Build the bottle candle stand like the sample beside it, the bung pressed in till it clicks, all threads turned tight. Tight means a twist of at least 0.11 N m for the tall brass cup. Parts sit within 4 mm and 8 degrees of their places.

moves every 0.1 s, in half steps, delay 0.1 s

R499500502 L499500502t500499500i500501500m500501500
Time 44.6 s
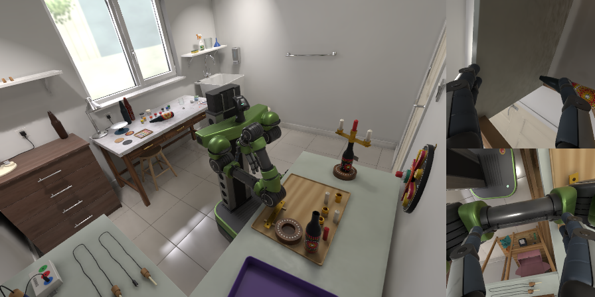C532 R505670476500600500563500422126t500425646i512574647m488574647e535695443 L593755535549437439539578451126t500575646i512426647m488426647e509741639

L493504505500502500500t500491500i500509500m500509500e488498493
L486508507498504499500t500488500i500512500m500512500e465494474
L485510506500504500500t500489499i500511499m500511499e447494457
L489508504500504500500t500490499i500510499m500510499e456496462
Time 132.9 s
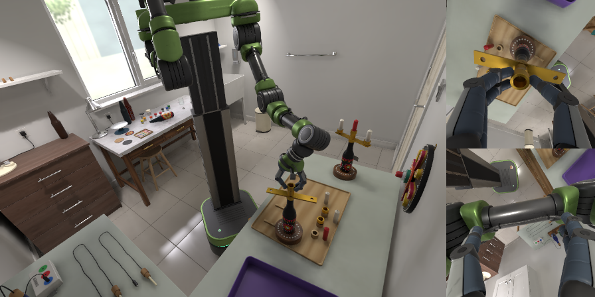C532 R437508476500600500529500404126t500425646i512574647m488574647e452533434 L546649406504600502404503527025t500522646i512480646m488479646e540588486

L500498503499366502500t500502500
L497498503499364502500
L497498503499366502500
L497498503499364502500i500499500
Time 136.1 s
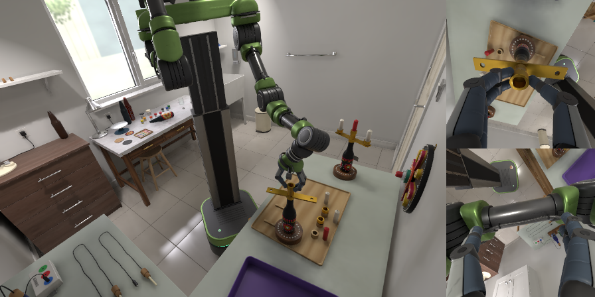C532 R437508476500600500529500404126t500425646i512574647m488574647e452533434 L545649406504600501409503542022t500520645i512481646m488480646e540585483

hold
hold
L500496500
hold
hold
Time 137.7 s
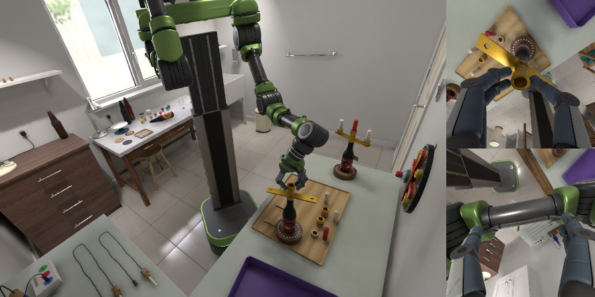C532 R437508476500600500529500404126t500425646i512574647m488574647e452534434 L546648405503600503402504481030t500524646i512477647m488477646e540593491

L499500502500366500500
L499498502498364499500
L499498502498364499500i500499500m500499500
L497498503497372500500t500501501
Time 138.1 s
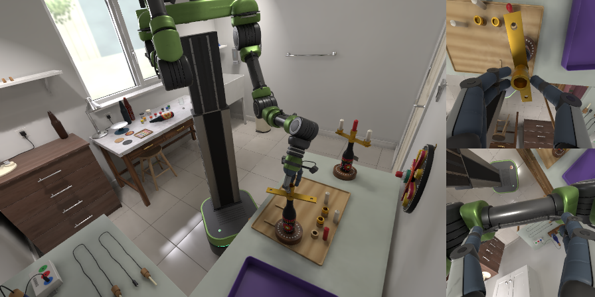C532 R437508476500600500529500404126t500425646i512574647m488574647e452534434 L546648406500600505436504423031t500525645i512476647m488477646e536602501

L499498502497410500500
L497498500497452500500m500499500
L499498502
hold
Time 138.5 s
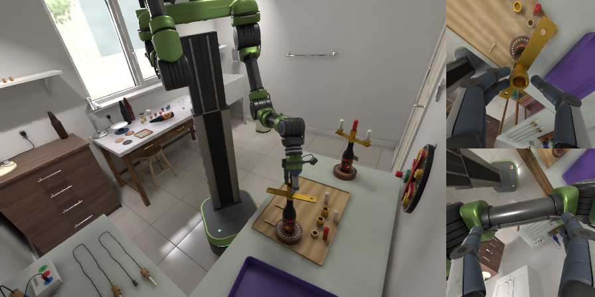C532 R437508476500600500529500404126t500425646i512574647m488574647e452534434 L546648405497600503497503400033t500526645i512476647m488476646e532605506

hold
hold
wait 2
L497500503
hold
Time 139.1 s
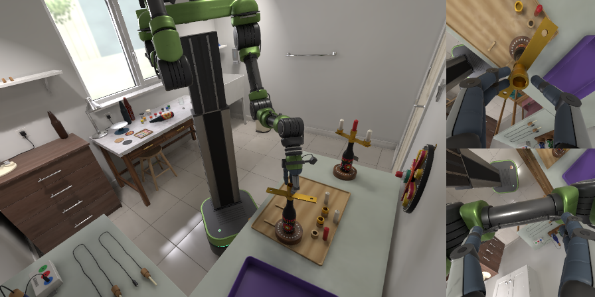C532 R437508476500600500529500404126t500425646i512574647m488574647e452534434 L546648405497600503501503400033t500526646i512475647m488475646e532605506

hold
L500498503500502500500t500495500i500505500m500505500
L500498503500504500500
L500498503500508500500t500495500i500505500m500505500
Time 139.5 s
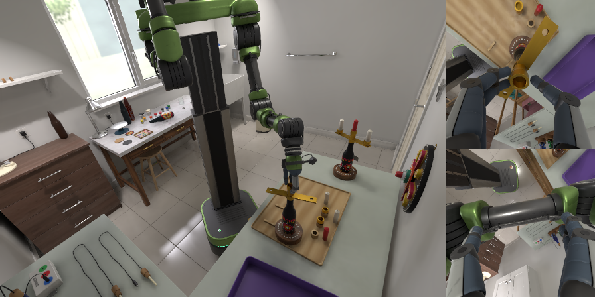C532 R437508476500600500529500404126t500425646i512574647m488574647e452534434 L546649405497600503500503400031t500525646i512476647m488476646e532605506

L500498503500520500500i500505500m500505500
L499498504500554500500t500497499i500502499m500501499
L497498503500590500500t500492497i500505498m500505498
L499500502500618500500t500487495i500508497m500508497
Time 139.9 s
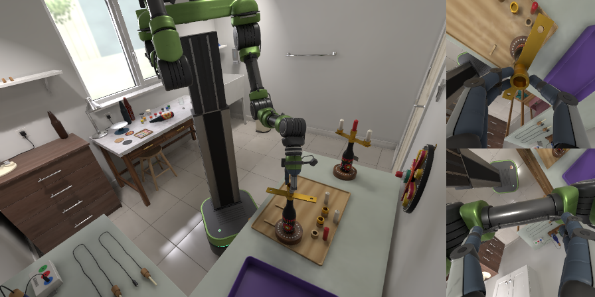C532 R437508476500600500529500404126t500425646i512574647m488574647e452534434 L546649406498600504482503402025t500522646i512480647m488480647e533605506

L499498502500630500500t500487495i500509497m500509497
L499498502499632502500i500509497m500510497
L499498502499634502500
L499496502499634502500
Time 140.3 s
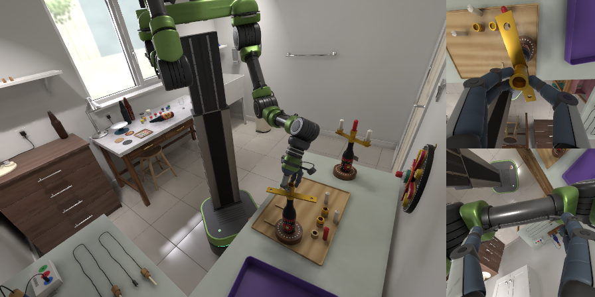C532 R437508476500600500529500404126t500425646i512574647m488574647e452534434 L546649406502600504420504439022t500520645i512481646m488480646e537600499

L499496502499634502500
L497498503500632500500
L497498503502624501500
L499496504502590501500
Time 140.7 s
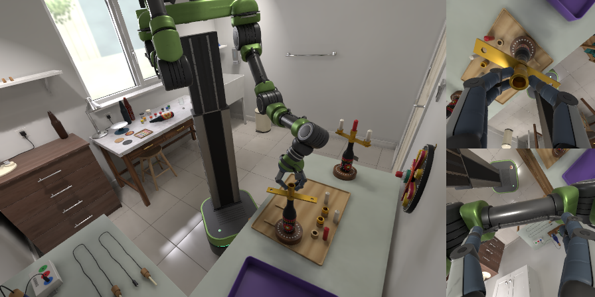C532 R437508476500600500529500404126t500425646i512574647m488574647e452534434 L546649406504600502401504513022t500520645i512481646m488480646e540591488

L499496504
hold
hold
hold
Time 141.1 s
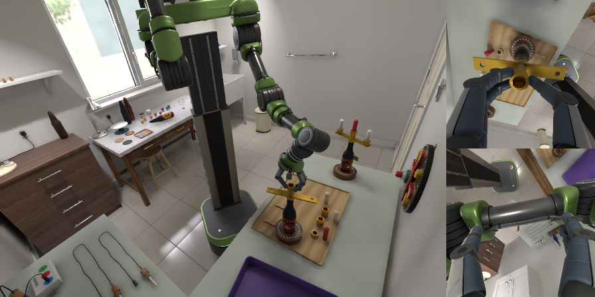C532 R437508476500600500529500404126t500425646i512574647m488574647e452533434 L546649406504600501409503542022t500520645i512481646m488480646e540584483

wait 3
L499496502
hold
L500496503
L500496503
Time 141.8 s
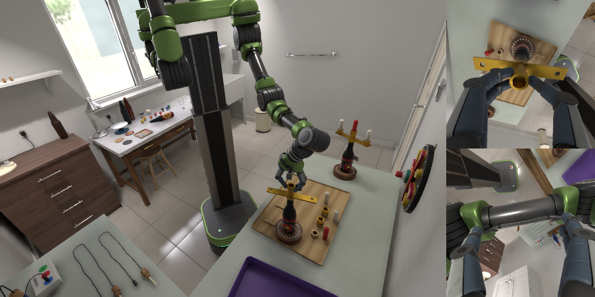C532 R437508476500600500529500404126t500425646i512574647m488574647e452533434 L546649406504600501409503541022t500520645i512481646m488480646e540584482

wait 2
L499496504500496500500t500491498i500507498m500508498
L499496504500486500500t500497499i500502499m500503499
L500496503500450500500t500501500i500499500m500499500
L499496502498410499500t500502500i500498500m500498500
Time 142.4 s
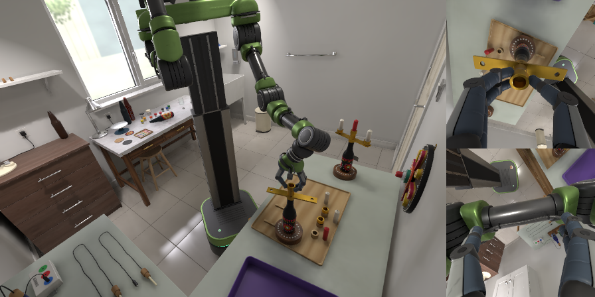C532 R437508476500600500529500404126t500425646i512574647m488574647e452533434 L546649406504600502407503537024t500521645i512481646m488480646e540584483

L499498502498380499500t500503500i500497500m500497500
L499498504499368502500i500497500m500497500
L500498503499366502500t500501499m500498500
L500498503499366502500
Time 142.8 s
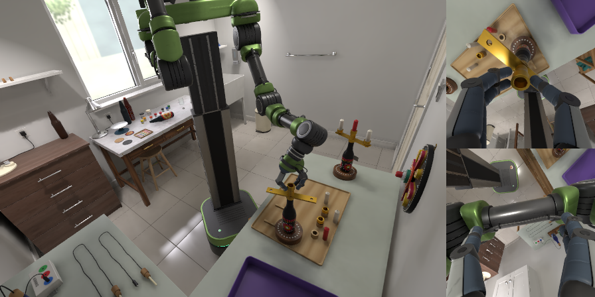C532 R437508476500600500529500404126t500425646i512574647m488574647e452533434 L546648405503600504404504472030t500524645i512477646m488476646e539593491

L499498502499366502500
L497498503497366500500
L497498503497364500500
L497498503498372499500t500501501i500499500
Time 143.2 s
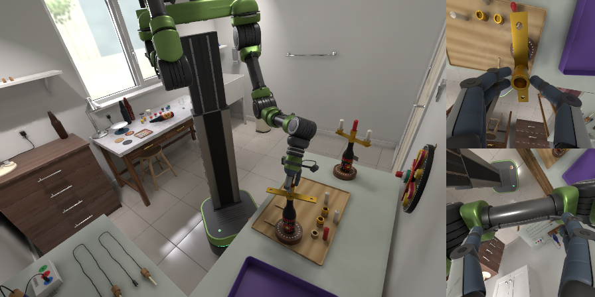C532 R437508476500600500529500404126t500425646i512574647m488574647e452534434 L546649406500600505444504417031t500524644i512477646m488476646e536602502

L499498502497408500500m500499500
Lt500501501i500499500
Li500499500
Lt500501500
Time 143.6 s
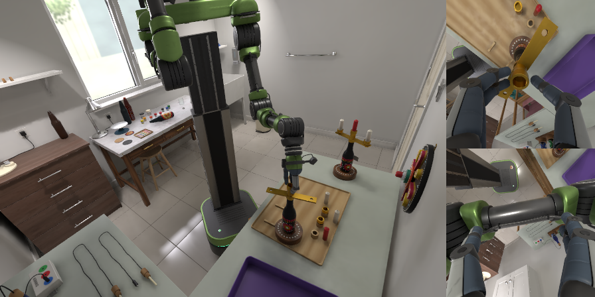C532 R437508476500600500529500404126t500425646i512574647m488574647e452534434 L546648405497600503500503400033t500525645i512476646m488475646e532605506

hold
hold
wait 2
L497500503
hold
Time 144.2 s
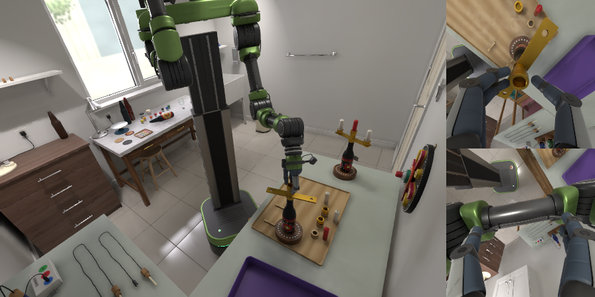C532 R437508476500600500529500404126t500425646i512574647m488574647e452534434 L546648405498600503501503400034t500526645i512475646m488475646e532605506

hold
Lt500495500i500505500m500505500
L500498503500504500500
L500498503500508500500t500495500i500505500m500505500
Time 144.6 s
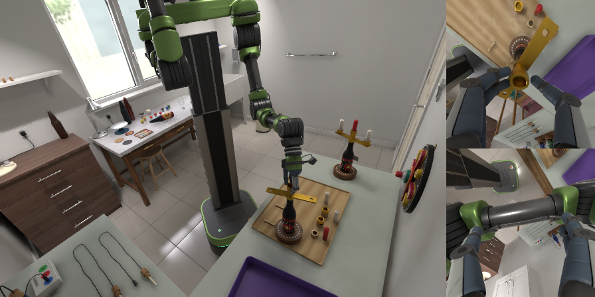C532 R437508476500600500529500404126t500425646i512574647m488574647e452534434 L546649405498600503500503400032t500525645i512476646m488476646e532605506

L500498503500520500500t500495500i500505500m500505500
L499498504500554500500t500501500i500505500m500505500
L497498503500592500500t500496499i500503499m500503499
L499498502500618500500t500490497i500506498m500505498
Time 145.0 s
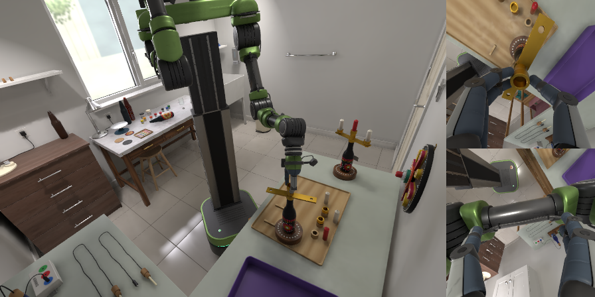C532 R437508476500600500529500404126t500425646i512574647m488574647e452534434 L546649406498600504482503402024t500523646i512481647m488481647e533605506

L499498502500628500500t500485495i500508497m500507497
L499498502500632500500m500508497
L499498502499634502500t500487495i500510497m500510497
L499498502499634502500
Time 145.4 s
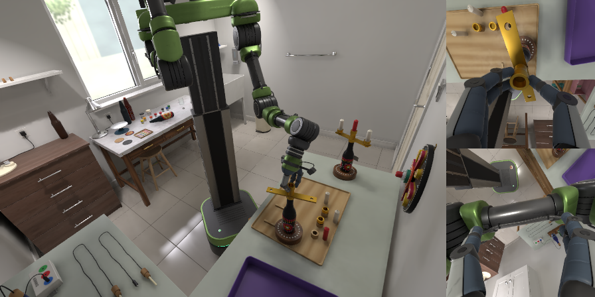C532 R437508476500600500529500404126t500425646i512574647m488574647e452534434 L546649406501600504427504432022t500520645i512481647m488481646e537600500

L500498503499632502500
L500498503500632500500
L497498503502626501500
L497496503502590501500
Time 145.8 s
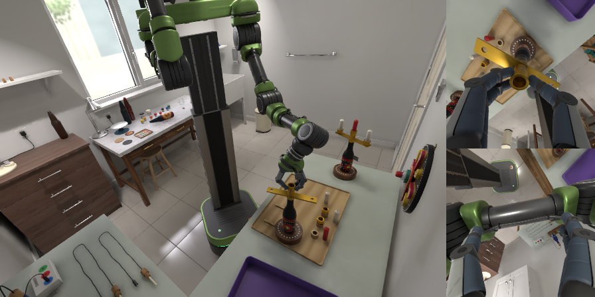C532 R437508476500600500529500404126t500425646i512574647m488574647e452534434 L546649406504600502400504503021t500520645i512481647m488481646e540591489

L496496505502548501500
hold
hold
hold
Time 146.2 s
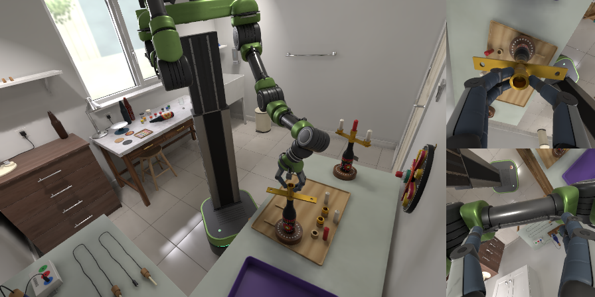C532 R437508476500600500529500404126t500425646i512574647m488574647e452534434 L545649406504600501409503541021t500520645i512481647m488481646e540585483

hold
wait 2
L502496501
L502496501
hold
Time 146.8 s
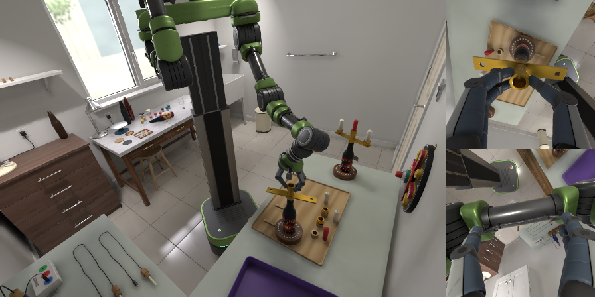C532 R437508476500600500529500404126t500425646i512574647m488574647e452533434 L545649406504600501409503541021t500520645i512481647m488481646e540585483

hold
hold
L497496503500496500500t500494498i500505498m500505498
L497496503500486500500t500501500i500501500m500501500
L499496502500450500500t500501500i500498500m500498500
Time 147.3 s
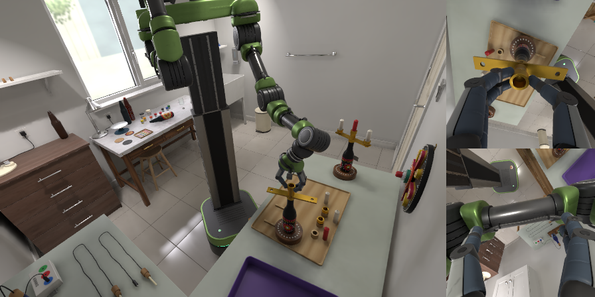C532 R437508476500600500529500404126t500425646i512574647m488574647e452533434 L546649406504600501409503541022t500520645i512481647m488481647e540584483

L502498501500410500500t500502500i500497500m500497500
L500498503500380500500t500503500i500496500m500496500
L499498504499368502500i500496500m500497500
L499498504499366502500
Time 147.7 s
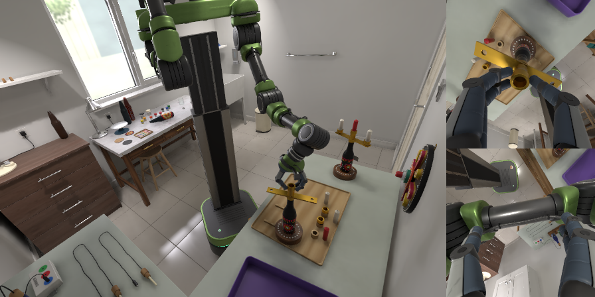C532 R437508476500600500529500404126t500425646i512574647m488574647e452533434 L546649405504600503400504501028t500523645i512478647m488478647e540590488

L499498504499366502500i500498500m500498500
L499498502497366500500
L499498502498366499500
L499498502498364499500t500501500
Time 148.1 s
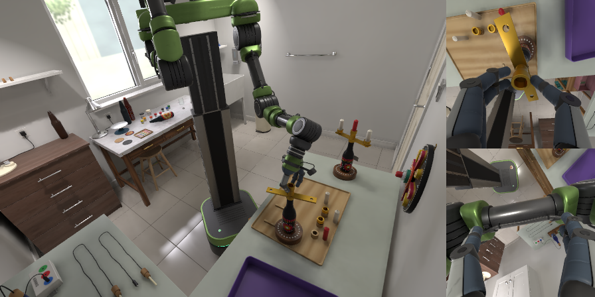C532 R437508476500600500529500404126t500425646i512574647m488574647e452534434 L546649406501600505429504430032t500525645i512475647m488475647e537600499

L499498502497372500500
L499498502497408500500
L497498500
hold
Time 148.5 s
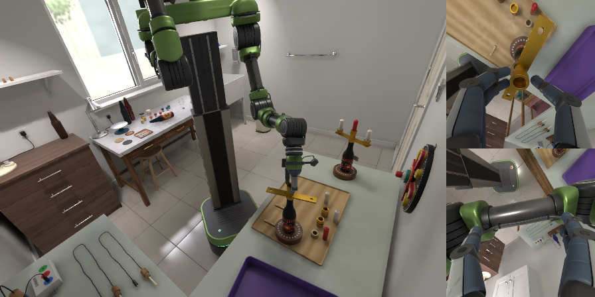C532 R437508476500600500529500404126t500425646i512574647m488574647e452534434 L546649406498600504488504401033t500526645i512475647m488475647e533605506

hold
L500498503500500500500
hold
L499498504t500495500i500506500m500505500
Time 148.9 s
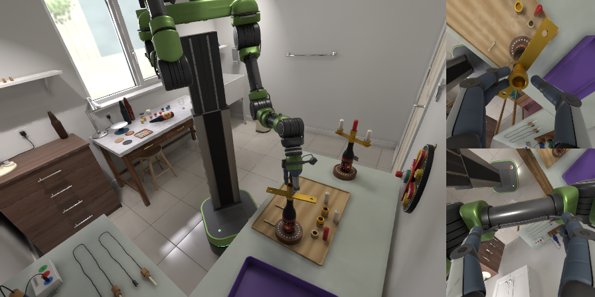C532 R437508476500600500529500404126t500425646i512574647m488574647e452534434 L546648405498600503501503400034t500526645i512475647m488475647e532605506

L497500503500502500500
L497500503500506500500t500495500i500506500m500505500
L499498502500508500500t500495500i500505500m500506500
L500498503500510500500t500496499i500504499m500504499
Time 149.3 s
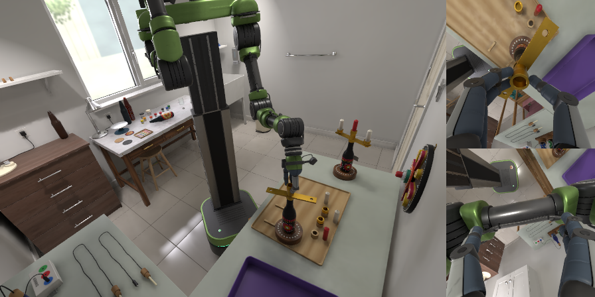C532 R437508476500600500529500404126t500425646i512574647m488574647e452534434 L546649405498600503500503400025t500522645i512480647m488479647e532605506

L500498503500512500500t500487495i500511496m500511496
L499504502500524500500t500479490i500517493m500517493
L499510502500546500500t500478490i500517493m500517493
L499512502500562500500t500478490i500519493m500519493
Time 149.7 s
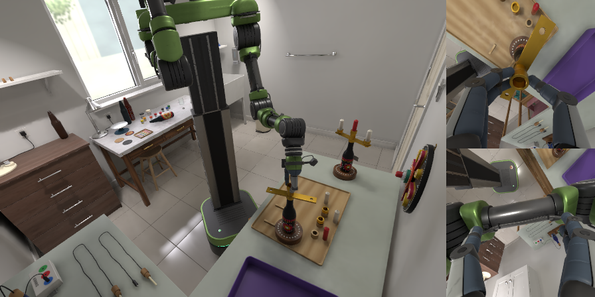C532 R437508476500600500529500404126t500425646i512574647m488574647e452534434 L546649405498600503489503401021t500519644i512482646m488480647e533605506

L499512504500566500500i500519493m500520493
L499510504500564500500
L499510504500562500500
L500510503502562501500
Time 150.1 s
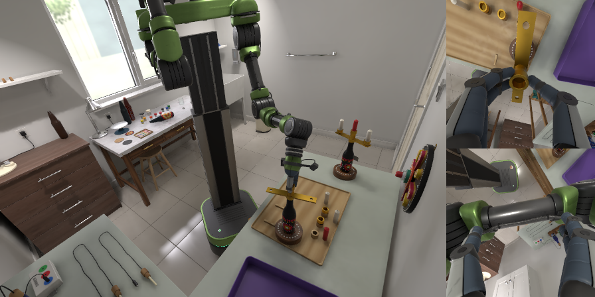C532 R437508477500600500529500404126t500425646i512574647m488574647e452534434 L546649405500600504454503411020t500519644i512482646m488480646e535603503

L499510504502562501500
L499510504502562501500
L498510506499562502500
L499510504500560503500
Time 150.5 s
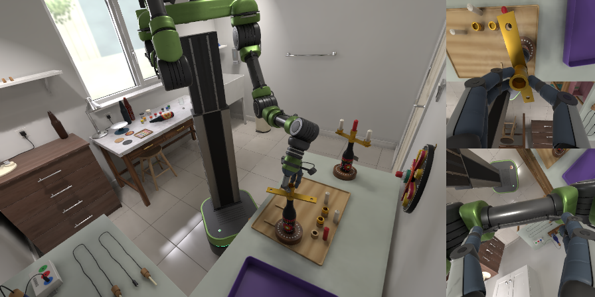C532 R437508476500600500529500404126t500425646i512574647m488574647e452534434 L546649405501600504426504433020t500519644i512482646m488480646e537600499

L501510506502560501500
L501510506502560501500
L501510506500562500500
L501510506500562500500
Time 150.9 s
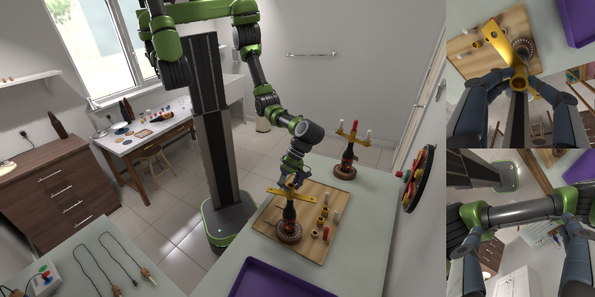C532 R437508477500600500529500404126t500425646i512574647m488574647e452534434 L546649405502600503407503463020t500519644i512482646m488480646e539596495

L501510506502562501500
L501510506502562501500
L501510506502562501500
L501510506500560500500
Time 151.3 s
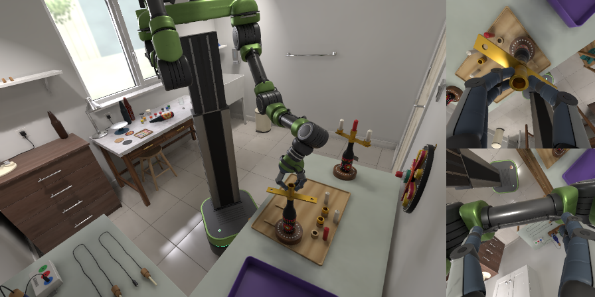C532 R437508477500600500529500404126t500425646i512574647m488574647e452534434 L546649405503600502400503498020t500519644i512482646m488480646e540591489

L501510506503560500500
L501510506503560500500
L499510507503562500500
L499510507502552501500
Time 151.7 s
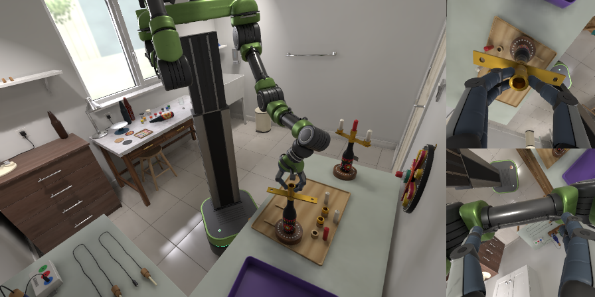C532 R437508477500600500529500404126t500425646i512574647m488574647e452534434 L546649405504600501404503528020t500519644i512482646m488480646e540586484

hold
hold
hold
hold
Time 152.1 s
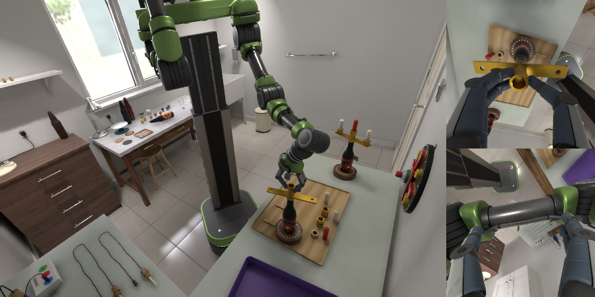C532 R437508477500600500529500404126t500425646i512574647m488574647e452534434 L545649405503600500413503549020t500519644i512482646m488480646e540582481

L501502506t500484494i500515495m500515495
L501496506500496500500t500494499i500505499m500505499
L501496506500492500500t500501500i500499500m500499500
L502496504500480500500t500501500i500498500m500498500
L502498504501446498500t500502499i500497500m500497500
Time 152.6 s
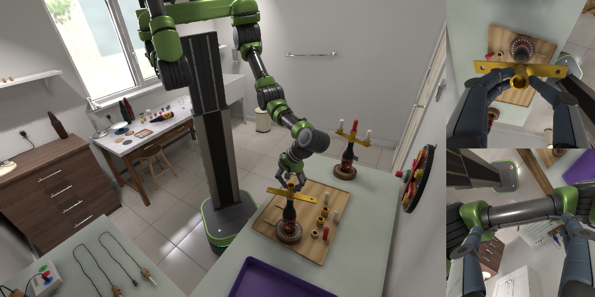C532 R437508476500600500529500404126t500425646i512574647m488574647e452534434 L545649406503600501412503548023t500521645i512481647m488480647e540583481

L500498503501410498500t500502500i500497500m500497500
L500498503500384500500t500502500
L499496504499374502500t500501500
L499498504497370500500
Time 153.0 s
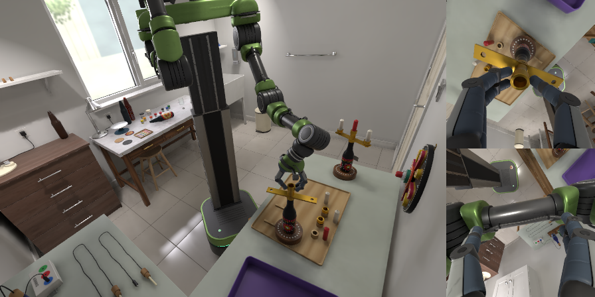C532 R437508476500600500529500404126t500425646i512574647m488574647e452533434 L546649405504600503401504516029t500523645i512478647m488477647e540589487

L500498503499368502500
L499498502500368500500
L499498502499376502500
L497498500497412500500
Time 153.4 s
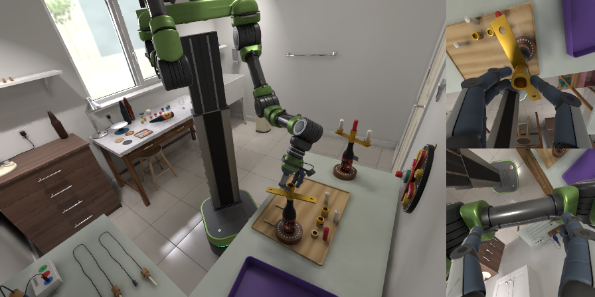C532 R437508476500600500529500404126t500425646i512574647m488574647e452534434 L546649406501600505423504436030t500524645i512477647m488476647e538599498

hold
Li500498500
Lt500501501m500499500
hold
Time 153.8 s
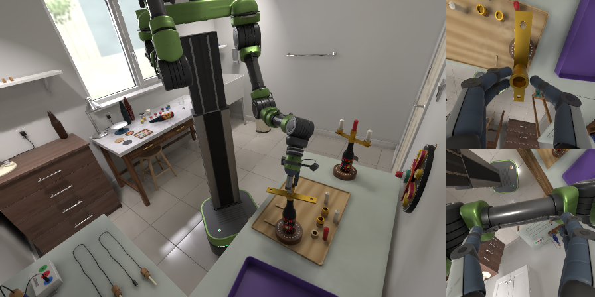C532 R437508476500600500529500404126t500425646i512574647m488574647e452534434 L546648405499600503453503412030t500524645i512477647m488476647e535603503

Lt500502501i500499500
Lt500501500
L499498504
L499500504
hold
L499500504
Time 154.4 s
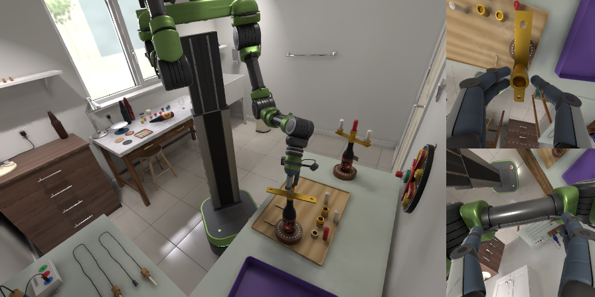C532 R437508476500600500529500404126t500425646i512574647m488574647e452534434 L546649405499600503453503412033t500526645i512475647m488475647e535603503

hold
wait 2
L500500503500502500500t500495500i500505500m500505500
L500500503500504500500
L499498502500506500500t500495500i500506500m500505500
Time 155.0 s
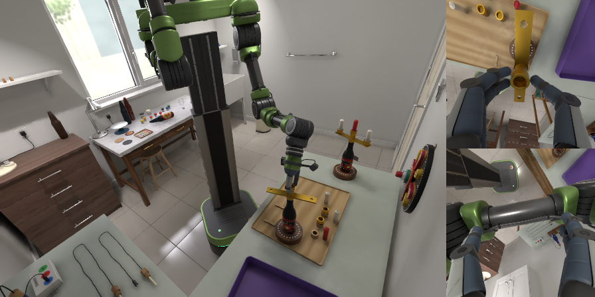C532 R437508476500600500529500404126t500425646i512574647m488574647e452534434 L546649406499600504452503412029t500523645i512477647m488477647e535603503

L499498502500508500500t500501500i500506500m500505500
L499498502500510500500t500499500i500501500m500501500
L500500503500514500500t500490496i500507497m500507497
L497506503500528500500t500480492i500513495m500513495
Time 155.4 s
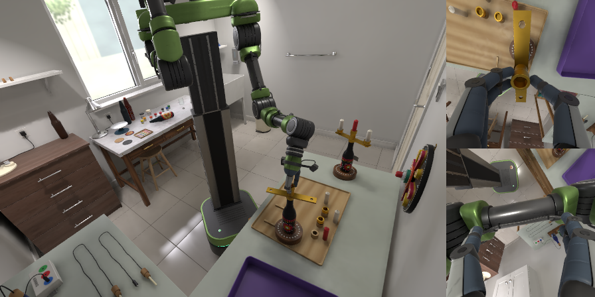C532 R437508476500600500529500404126t500425646i512574647m488574647e452534434 L546649406499600504449503414025t500523646i512481647m488480647e535603503

L499512502500542500500t500475489i500518493m500518493
L499512502500552500500t500477490
L499510504500556500500i500518493
L499508504500558500500m500518493
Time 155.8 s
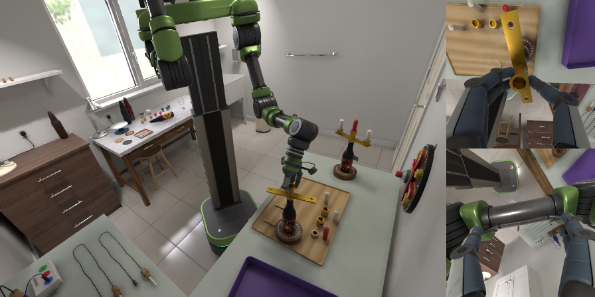C532 R437508477500600500529500404126t500425646i512574647m488574647e452534434 L546650405501600504429503429021t500519644i512482646m488481646e537601500

L499508504502558501500
L499508504502558501500
L499508504502558501500
L501508506500558500500
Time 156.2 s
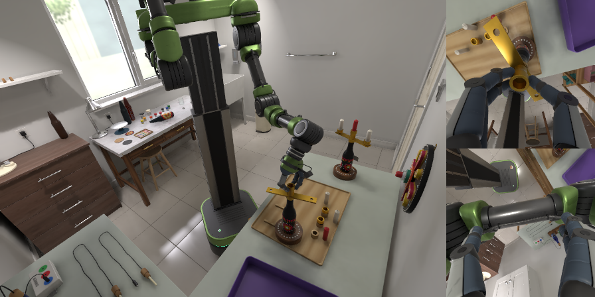C532 R437508476500600500529500404126t500425646i512574647m488574647e452534434 L545650405502600503410503456020t500519644i512482646m488481646e538597496

L501508506500558500500
L501508506502558501500
L501508506502556501500
L501508506502556501500
